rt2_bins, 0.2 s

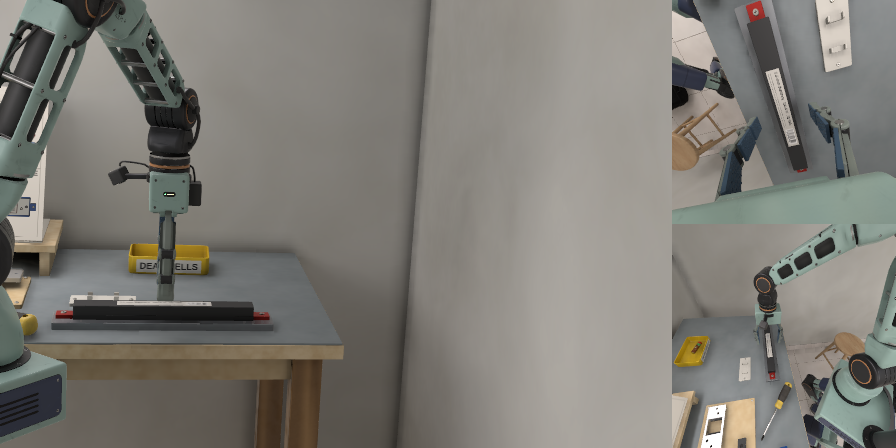R 426 24 72, -1 0 -100, 73 69 0, 84. Base. Camera -875 -1145 566, 82 53 -22, 56 -83 6

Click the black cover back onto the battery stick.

0 128 127 159 128 128 128 38 128 128 128
